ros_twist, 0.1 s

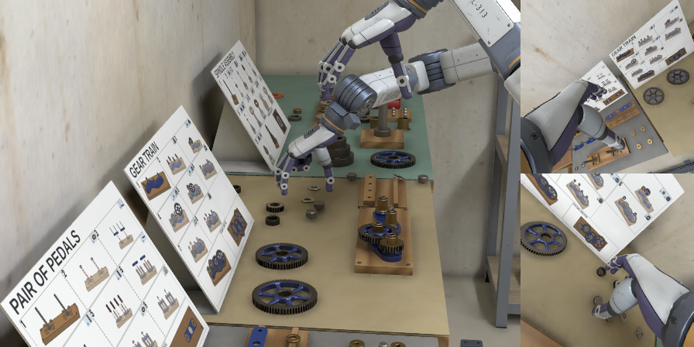R 574 -141 85, 0 -1 -100, 99 17 0, 82, tips 15 -1 124, 24 95 126, 6 95 125, -10 40 66, -21 39 59. L 440 337 417, 0 0 -100, -100 0 0, 96, tips 15 12 123, 21 -106 124, 4 -106 125, -13 -107 122, -28 -104 102. Base. Camera 415 1590 727, 14 -93 -33, -99 -14 -2

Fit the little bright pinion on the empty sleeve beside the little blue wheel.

right_twist: {linear: {x: 0.162, y: -0.152, z: -0.018}, angular: {x: 0.00, y: 0.02, z: -0.13}}
right_gripper: {position: 0.082}
right_thumb: {thumb_x: 0.000, thumb_y: 0.000, thumb_z: 0.000}
right_index: {index_x: 0.000, index_y: 0.000, index_z: 0.000}
right_middle: {middle_x: 0.000, middle_y: 0.000, middle_z: 0.000}
right_ring: {ring_x: 0.000, ring_y: 0.000, ring_z: 0.000}
right_little: {little_x: 0.000, little_y: 0.000, little_z: 0.000}
left_twist: {linear: {x: 0.000, y: 0.000, z: 0.000}, angular: {x: 0.00, y: 0.00, z: 0.00}}
left_gripper: {position: 0.096}
left_thumb: {thumb_x: 0.000, thumb_y: 0.000, thumb_z: 0.000}
left_index: {index_x: 0.000, index_y: 0.000, index_z: 0.000}
left_middle: {middle_x: 0.000, middle_y: 0.000, middle_z: 0.000}
left_ring: {ring_x: 0.000, ring_y: 0.000, ring_z: 0.000}
left_little: {little_x: 0.000, little_y: 0.000, little_z: 0.000}
cmd_vel: {linear: {x: 0.000, y: 0.000}, angular: {z: 0.00}}
